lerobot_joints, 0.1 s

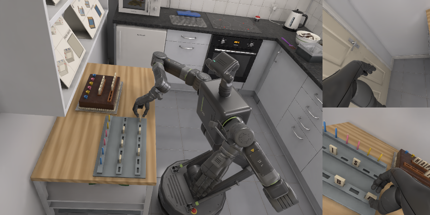R joints 101 55 -88 136 -125 86 -79, 436 -156 63, 8 19 -98, 97 -25 3, 19, tips 15 30 125, 24 64 125, 6 64 126, -10 40 66, -22 39 60. L joints 129 87 -71 120 85 -112 51, 342 433 258, 0 -1 -100, -91 -42 0, 96, tips 15 12 123, 21 -106 124, 4 -106 125, -13 -107 122, -28 -104 102. Torso joints 207. Base. Camera 726 831 999, -30 -71 -64, -95 28 12
{"right_j1.pos": 101.1, "right_j2.pos": 54.7, "right_j3.pos": -87.9, "right_j4.pos": 136.3, "right_j5.pos": -124.6, "right_j6.pos": 85.9, "right_j7.pos": -79.2, "right_grip.pos": 19, "right_thumb_x.pos": 14.8, "right_thumb_y.pos": 30.0, "right_thumb_z.pos": 124.9, "right_index_x.pos": 23.8, "right_index_y.pos": 63.7, "right_index_z.pos": 125.5, "right_middle_x.pos": 5.9, "right_middle_y.pos": 63.6, "right_middle_z.pos": 125.8, "right_ring_x.pos": -9.8, "right_ring_y.pos": 40.5, "right_ring_z.pos": 65.8, "right_little_x.pos": -21.7, "right_little_y.pos": 39.1, "right_little_z.pos": 59.9, "left_j1.pos": 129.2, "left_j2.pos": 86.7, "left_j3.pos": -71.0, "left_j4.pos": 119.5, "left_j5.pos": 85.4, "left_j6.pos": -112.0, "left_j7.pos": 50.5, "left_grip.pos": 100, "left_thumb_x.pos": 15.1, "left_thumb_y.pos": 12.0, "left_thumb_z.pos": 123.1, "left_index_x.pos": 21.1, "left_index_y.pos": -105.7, "left_index_z.pos": 124.2, "left_middle_x.pos": 4.0, "left_middle_y.pos": -106.2, "left_middle_z.pos": 125.3, "left_ring_x.pos": -12.5, "left_ring_y.pos": -106.9, "left_ring_z.pos": 121.5, "left_little_x.pos": -28.1, "left_little_y.pos": -104.4, "left_little_z.pos": 102.2, "t1.pos": 207.4, "forward.pos": 0.0, "left.pos": 0.0, "turn_left.pos": 0.0}

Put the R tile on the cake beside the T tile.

{"right_j1.pos": 98.7, "right_j2.pos": 54.5, "right_j3.pos": -89.4, "right_j4.pos": 136.7, "right_j5.pos": -128.4, "right_j6.pos": 85.4, "right_j7.pos": -77.6, "right_grip.pos": 8, "right_thumb_x.pos": 14.8, "right_thumb_y.pos": 36.3, "right_thumb_z.pos": 124.8, "right_index_x.pos": 23.8, "right_index_y.pos": 59.3, "right_index_z.pos": 125.4, "right_middle_x.pos": 5.9, "right_middle_y.pos": 58.4, "right_middle_z.pos": 125.8, "right_ring_x.pos": -9.9, "right_ring_y.pos": 40.3, "right_ring_z.pos": 65.1, "right_little_x.pos": -21.5, "right_little_y.pos": 39.1, "right_little_z.pos": 60.0, "left_j1.pos": 129.2, "left_j2.pos": 86.7, "left_j3.pos": -70.9, "left_j4.pos": 119.5, "left_j5.pos": 85.4, "left_j6.pos": -112.0, "left_j7.pos": 50.5, "left_grip.pos": 100, "left_thumb_x.pos": 15.1, "left_thumb_y.pos": 12.0, "left_thumb_z.pos": 123.1, "left_index_x.pos": 21.1, "left_index_y.pos": -105.7, "left_index_z.pos": 124.2, "left_middle_x.pos": 4.0, "left_middle_y.pos": -106.2, "left_middle_z.pos": 125.3, "left_ring_x.pos": -12.5, "left_ring_y.pos": -106.9, "left_ring_z.pos": 121.5, "left_little_x.pos": -28.1, "left_little_y.pos": -104.4, "left_little_z.pos": 102.2, "t1.pos": 207.4, "forward.pos": -0.1, "left.pos": -0.1, "turn_left.pos": 0.0}
